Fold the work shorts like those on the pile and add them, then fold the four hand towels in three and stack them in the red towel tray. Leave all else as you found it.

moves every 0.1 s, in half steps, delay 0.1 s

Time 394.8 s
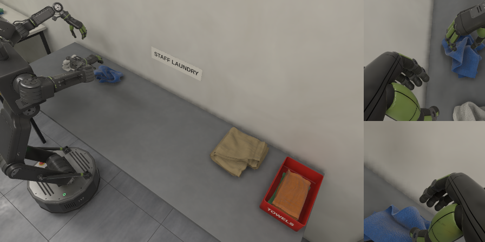C548 R357785635525587542544451575044t515517624i521576625m504577625r487577621l472578609e373730534 L324746665500600500401500513043t515482624i521424626m504424625r487424622l472422609e246718624

hold
R501498496
hold
R499498497
R497504501
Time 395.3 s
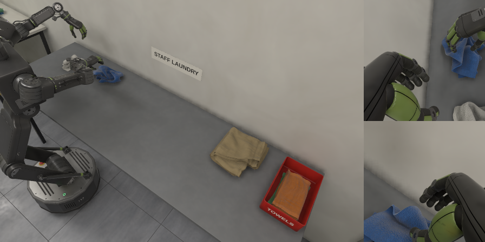C548 R357785635525587543544450574044t515517624i521576625m504577625r487577621l472578609e373731534 L324746665500600500401500513043t515482624i521424626m504424625r487424622l472422609e246718624

R499514504e485522501
R499524510e475536500
R499530515500502500500e463540503
R504534520e454542504
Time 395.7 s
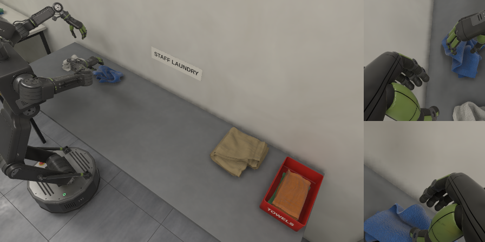C548 R356790637525587543544450575044t515517624i521576625m504577625r487577621l472578609e368737534 L324746665500600500401500513043t515482624i521424626m504424625r487424622l472422609e246718624

R507536523e449538506
R512532521e451528507
R515524520e453520510
R514516515e459514510
